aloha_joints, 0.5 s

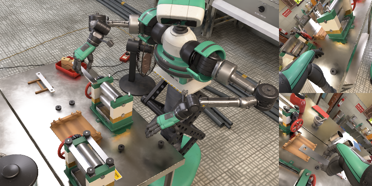R joints 93 40 -63 108 60 -97 59, 534 -105 241, 1 0 -100, 100 0 1, 18, tips 15 29 124, 24 62 125, 6 62 125, -10 42 56, -22 42 51. L joints 114 108 -112 139 85 -53 -4, 360 290 76, 0 0 -100, -82 57 0, 96, tips 15 22 118, 21 -115 118, 4 -116 119, -13 -117 116, -28 -113 96. Torso joints 238. Base. Camera 1174 1072 1183, -50 -60 -62, -80 60 7
[1.983, 1.894, -1.946, 2.419, 1.481, -0.923, -0.073, 1.00, 0.015, 0.022, 0.118, 0.021, -0.115, 0.118, 0.004, -0.116, 0.119, -0.013, -0.117, 0.116, -0.028, -0.113, 0.096, 1.626, 0.691, -1.104, 1.882, 1.041, -1.689, 1.029, 0.19, 0.015, 0.029, 0.124, 0.024, 0.062, 0.125, 0.006, 0.062, 0.125, -0.010, 0.042, 0.056, -0.022, 0.042, 0.051, 0.238, 0.000, 0.000, 0.000]

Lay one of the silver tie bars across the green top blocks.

[1.983, 1.891, -1.947, 2.420, 1.477, -0.923, -0.066, 1.00, 0.015, 0.021, 0.117, 0.021, -0.115, 0.119, 0.004, -0.116, 0.119, -0.013, -0.117, 0.116, -0.028, -0.113, 0.096, 1.654, 0.443, -1.173, 1.903, 0.991, -1.804, 1.266, 0.03, 0.018, 0.056, 0.114, 0.022, 0.048, 0.120, 0.005, 0.050, 0.119, -0.010, 0.042, 0.057, -0.021, 0.042, 0.051, 0.239, 0.000, 0.000, 0.000]
